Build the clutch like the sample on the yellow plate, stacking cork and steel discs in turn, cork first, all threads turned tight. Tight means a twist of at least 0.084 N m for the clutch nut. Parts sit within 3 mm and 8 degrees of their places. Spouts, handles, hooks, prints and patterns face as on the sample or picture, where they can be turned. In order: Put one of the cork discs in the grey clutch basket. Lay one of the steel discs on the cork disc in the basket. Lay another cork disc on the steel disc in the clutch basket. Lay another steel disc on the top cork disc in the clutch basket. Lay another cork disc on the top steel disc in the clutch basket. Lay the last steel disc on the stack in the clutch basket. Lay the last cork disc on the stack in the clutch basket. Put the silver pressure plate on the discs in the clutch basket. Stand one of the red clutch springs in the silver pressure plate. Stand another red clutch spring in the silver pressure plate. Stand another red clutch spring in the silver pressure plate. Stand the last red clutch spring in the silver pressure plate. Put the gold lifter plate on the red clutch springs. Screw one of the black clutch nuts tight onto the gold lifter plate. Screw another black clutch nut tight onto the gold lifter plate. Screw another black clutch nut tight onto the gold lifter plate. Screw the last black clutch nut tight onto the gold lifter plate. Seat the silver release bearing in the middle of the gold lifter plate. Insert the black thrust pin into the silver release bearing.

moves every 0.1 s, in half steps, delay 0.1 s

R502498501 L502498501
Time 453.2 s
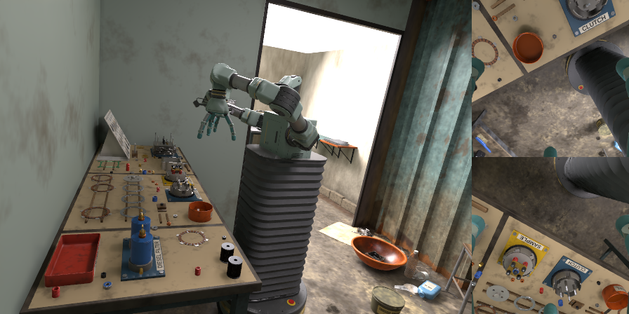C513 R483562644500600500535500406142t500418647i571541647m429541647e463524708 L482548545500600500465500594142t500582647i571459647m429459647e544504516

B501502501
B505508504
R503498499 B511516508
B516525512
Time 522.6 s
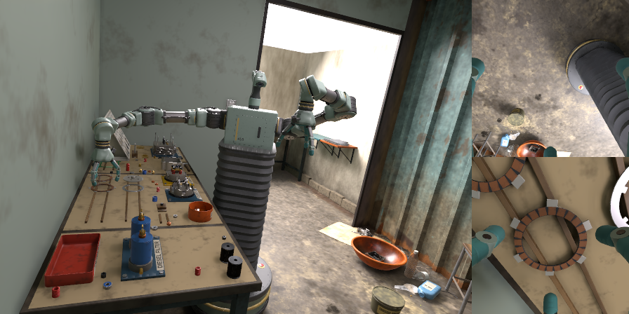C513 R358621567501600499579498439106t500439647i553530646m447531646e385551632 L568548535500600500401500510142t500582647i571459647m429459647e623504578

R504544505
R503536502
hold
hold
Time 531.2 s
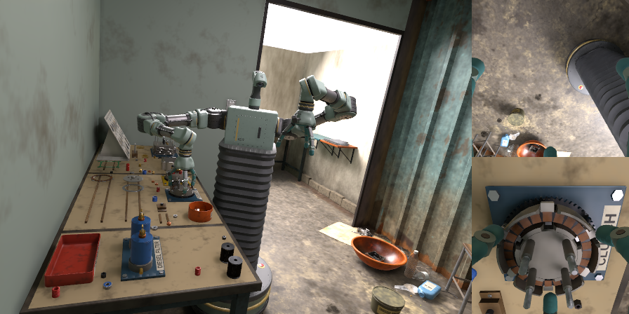C513 R449621577501600499598499481107t500438647i553530647m447530647e391557618 L568548535500600500401500510142t500582647i571459647m429459647e622504578

R501454503t500501500
R502434501
R502418501t500501500
R499410502t500505500i497498500m503498500
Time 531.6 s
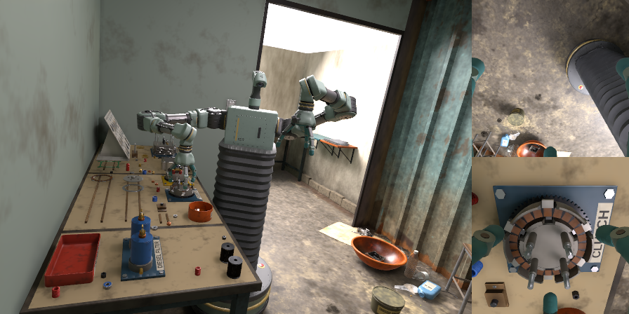C513 R449614577501600499598498481106t500438647i553530647m447530647e391554619 L568548535500600500401500510142t500582647i571459647m429459647e622504578

R491408504t500505500i496498500m504498500
R477414503500502500500t500504500i496498500
R450434503500504500500t500502500i496498500m504498500
R422458504500508500500t500502500i496498500m504498500
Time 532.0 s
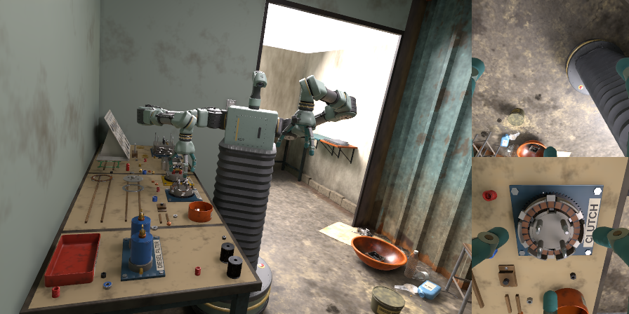C513 R446599577501600499598498480097t500443647i549528647m451528647e390546620 L568548535500600500401500510142t500582647i571459647m429459647e622504578

R396488505500510500500t500502500
R377512506500510500500t500503500
R370532506500510500500t500501500i497498500m503498500
R367544507500510500500t500506500i490494499m510494499
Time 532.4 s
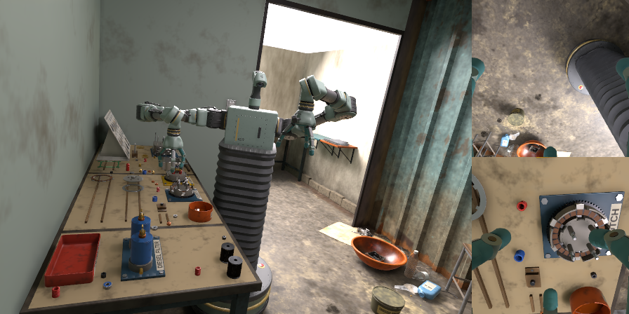C513 R432599578502600499597498476091t500446647i546527647m454527647e386545630 L568548535500600500401500510142t500582647i571459647m429459647e622504578

R370552506500510500500t500501500i498498500m502499500
R372558505500510500500i503502500m497502500
R377562506499510502500
R381564506499510502500
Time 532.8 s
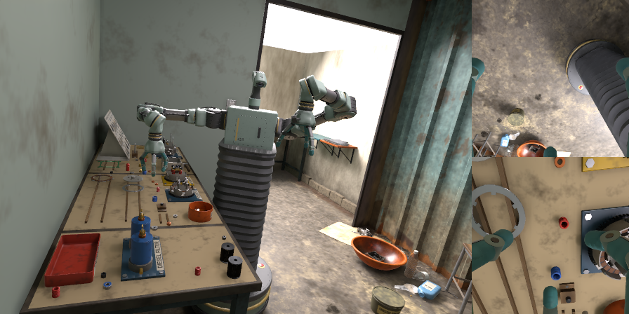C513 R411607578503600499596497471086t500448647i544525647m456525647e382547642 L568548535500600500401500510142t500582647i571459647m429459647e622504578

R393560506501510503500
R409552506
R434538503499506502500
R455524502499504502500
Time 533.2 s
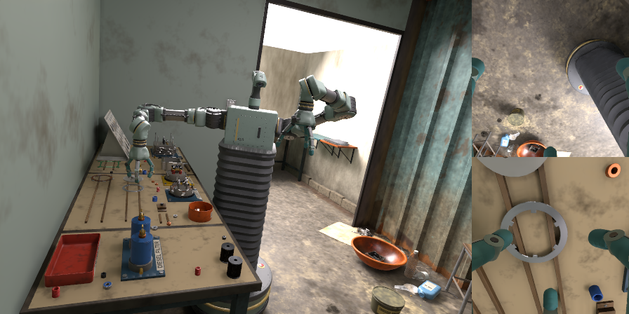C513 R393618579502600500594498466090t500447647i546527647m454527647e382549648 L568548535500600500401500510142t500582647i571459647m429459647e622504578

R476512502
hold
hold
hold
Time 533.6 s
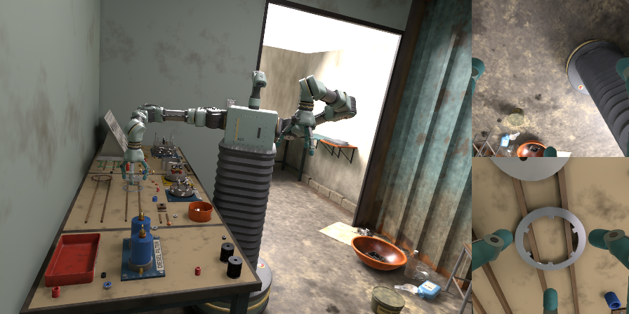C513 R390620579502600499594498465090t500447647i546527647m454527647e382549649 L568548535500600500401500510142t500582647i571459647m429459647e622504578

hold
R503506502
R503514502
R503532502
R503542502500502500500
R503544502
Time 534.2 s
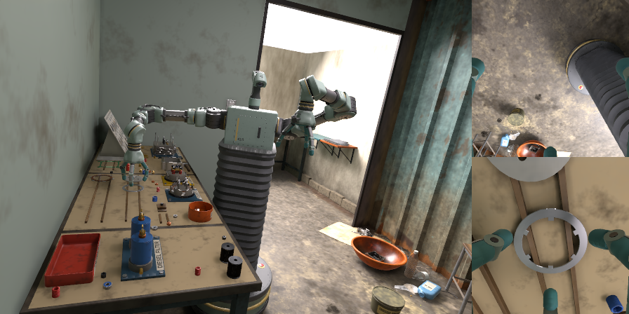C513 R390623579502600499594498465090t500447647i546527647m454527647e382550648 L568548535500600500401500510142t500582647i571459647m429459647e622504578

R503536502
hold
R503508502
hold
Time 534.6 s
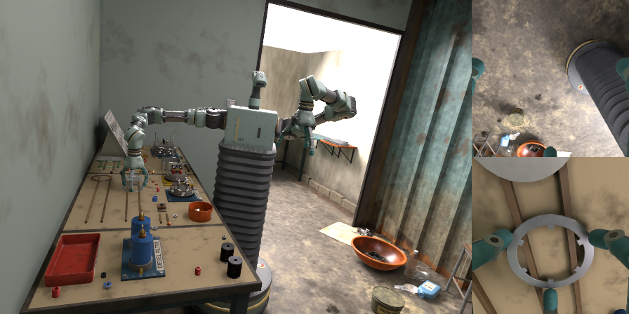C513 R390628579502600499593498464090t500447647i546527647m454527647e382552647 L568548535500600500401500510142t500582647i571459647m429459647e622504578

Ri496498500m504498500
Ri491495500m504497500
R502500501i496497500m504497500
Ri496497500m504497500
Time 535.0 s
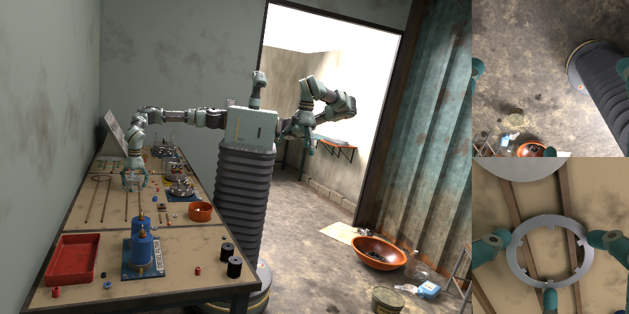C513 R390628579502600499593498464087t500446647i543525647m455526646e382552647 L568548535500600500401500510142t500582647i571459647m429459647e622504578

Ri496497500m505498500
Rm505498500
Ri499500500m505498500
Rt500504500i495497500m505497500
Rt500507499i492495499m508496499
hold
Rt500507500i490495499m509495499
Rt500505500i489494499m510494499
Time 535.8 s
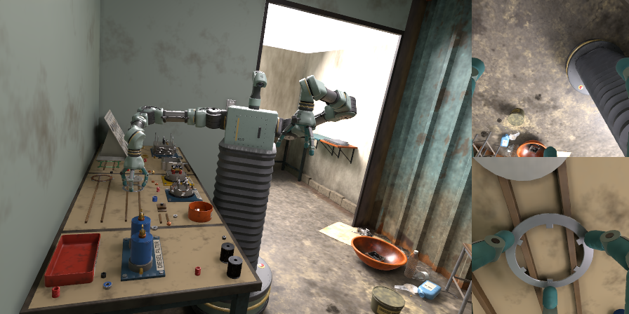C513 R390628578502600499593498464081t500451646i542524646m457524646e382552647 L568548535500600500401500510142t500582647i571459647m429459647e622504578

Rt500505501i488494499m512494499
Rt500505500i487493498m513493498
Rt500506500i486493498m514493498
Rt500507499i484492497m516492497
R499492502
R499478502t500509499i482491497m518491497
R501452503t500510499i481490496m519490496
R506424501t500511499i479490496m520490496
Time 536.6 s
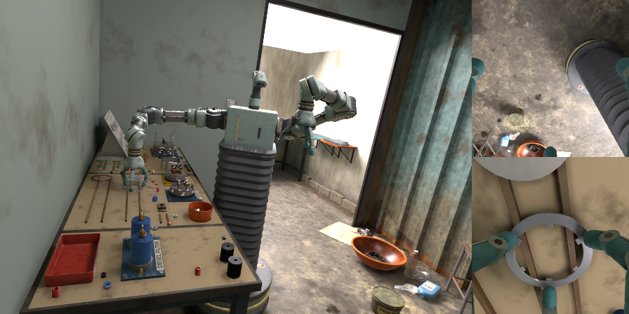C513 R390627578502600500593498464080t500452646i542523647m457523646e382551647 L568548535500600500401500510142t500582647i571459647m429459647e622504578

R526400503500498500500t500512498i478489495m522489495e496474502
R552386502500496500500e499470495
R580386502500494500500
R601394500500492500500
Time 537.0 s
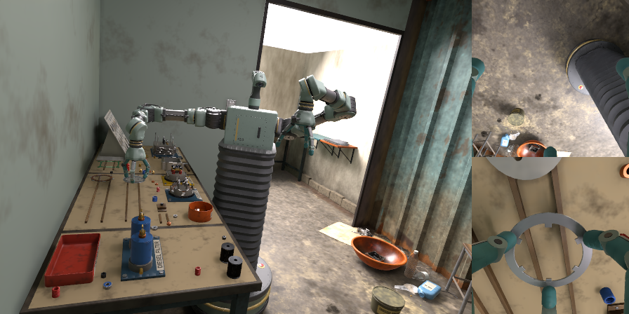C513 R394613578502600499594498465080t500452646i542523647m457523646e382547648 L568548535500600500401500510142t500582647i571459647m429459647e622504578

R618410499500490500500
R630424498502488501500
R638438501502488501500
R642448501500488500500
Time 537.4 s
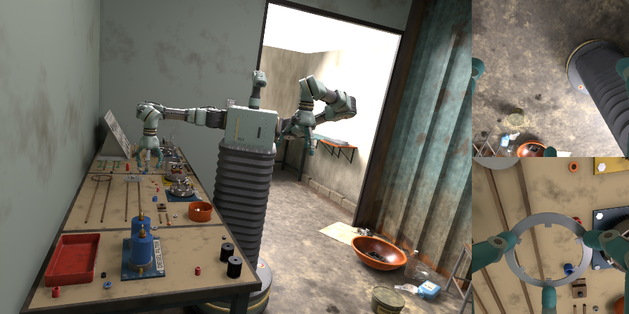C513 R412599578501600499595499470080t500452646i542523647m457523646e383545641 L568548535500600500401500510142t500582647i571459647m429459647e622504578

R647464501500488500500
R647478501500486500500
R635498501501488498500e539502400
R617516500501490498500e536508410
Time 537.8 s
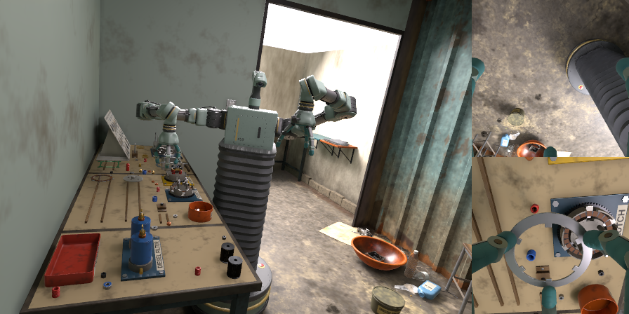C513 R434594578501600499597499476080t500452646i542523647m457523646e387544627 L568548535500600500401500510142t500582647i571459647m429459647e622504578

R587532501501492498500
R559542502
R533550503
R514552503
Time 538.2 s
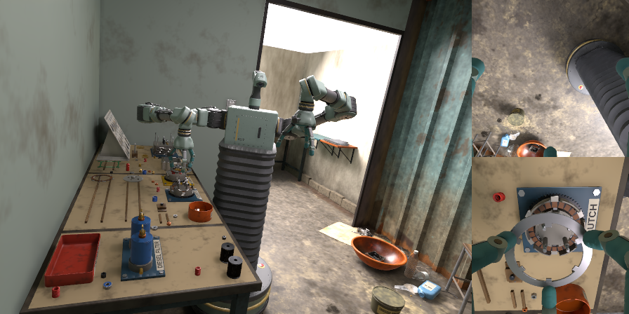C513 R448599577501600500598499481080t500452646i542523647m457523646e391547618 L568548535500600500401500510142t500582647i571459647m429459647e622504578

R505554503
R501554503
R501554503
R501552503
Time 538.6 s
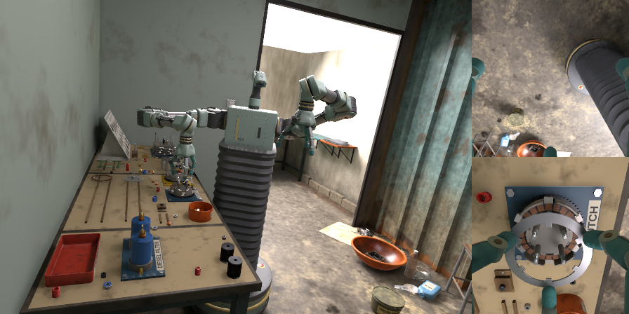C513 R449608578501600500598499481080t500452646i542523647m457523646e391551618 L568548535500600500401500510142t500582647i571459647m429459647e622504578

R501546503
R501538503
R501524503
hold
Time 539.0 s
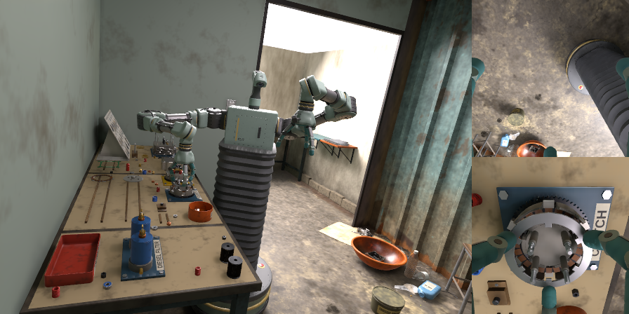C513 R449614578501600500598499481080t500452646i542523647m457523646e391554619 L568548535500600500401500510142t500582647i571459647m429459647e622504578

R502502501
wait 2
R502498501
R504498500499500502500
R505502499
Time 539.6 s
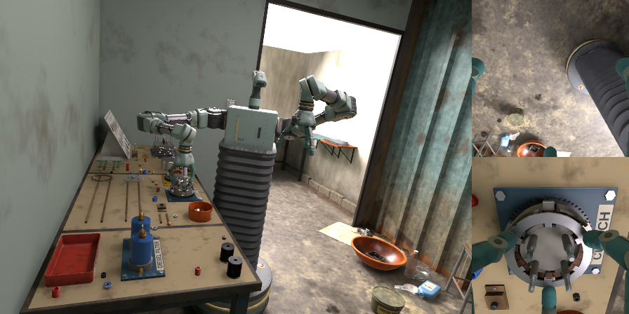C513 R449616578501600500598499481080t500452646i542523647m457523646e391555619 L568548535500600500401500510142t500582647i571459647m429459647e622504578

R505504499
R504508500
R502510501
R501510503
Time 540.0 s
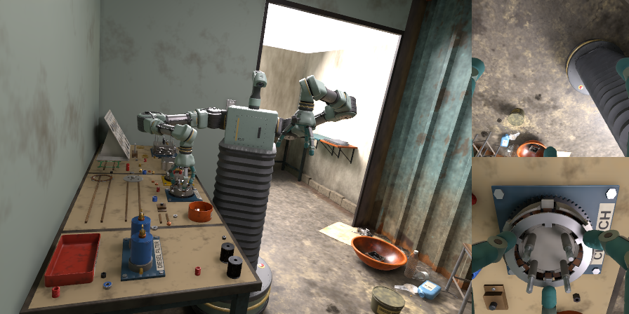C513 R449617577501600500598499481080t500452646i542523647m457523646e392556618 L568548535500600500401500510142t500582647i571459647m429459647e622504578

R501510503
R501510503
R501510503
R502510501
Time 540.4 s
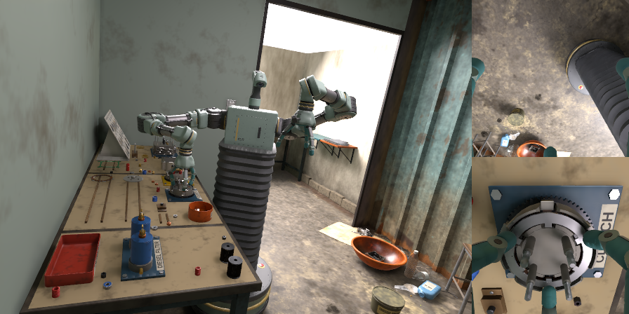C513 R449619577501600500598499481080t500452646i542523647m457523646e392557618 L568548535500600500401500510142t500582647i571459647m429459647e622504578

R502510501
R502508501
R501496503
hold
